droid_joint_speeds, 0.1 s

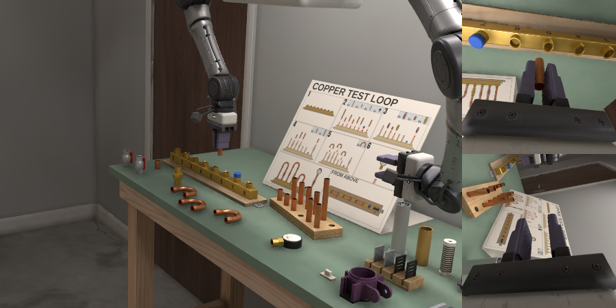R joints -30 53 -33 94 146 -67 -55, 104 -245 233, 0 100 -1, 0 1 100, 27. L joints 27 71 -111 111 10 -39 85, 107 401 134, 0 0 -100, 7 100 0, 14. Torso joints 722. Base. Camera -902 -1077 586, 56 79 -26, 82 -57 5

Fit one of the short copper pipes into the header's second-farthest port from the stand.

[0.00, 0.00, 0.00, 0.00, 0.00, 0.00, 0.00, 0.72, 0.02, 0.33, 0.01, -0.36, 0.23, 0.64, -0.24, 0.99, 0.000, 0.000, 0.000, 0.00]
